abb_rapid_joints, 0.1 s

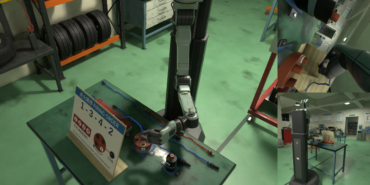R joints -26 25 74 -83 -68 0, 738 47 958, 21 -97 -15, 98 19 11, 3, tips 22 40 149, 21 70 150, 8 54 76, -13 51 67. Torso joints 623. Base. Camera 1470 389 1920, -68 -35 -64, -45 90 -1
MoveAbsJ [-26.3,24.6,74.0,-83.3,-68.2,-0.2], vmax, fine, tool0;
g_MoveTo 2.9;
Set_thumb [22.1,40.4,148.5];
Set_index [21.3,70.4,150.2];
Set_middle [7.9,54.4,75.9];
Set_ring [-13.4,51.4,67.1];
Set_torso [622.6];
Set_base [0.0,0.0,0.0];

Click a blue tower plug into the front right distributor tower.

MoveAbsJ [-26.4,24.4,69.0,-88.1,-67.8,4.3], vmax, fine, tool0;
g_MoveTo 0.0;
Set_thumb [25.5,70.3,136.6];
Set_index [27.1,41.4,137.4];
Set_middle [7.8,53.6,76.5];
Set_ring [-13.4,51.0,67.3];
Set_base [0.1,0.0,0.0];
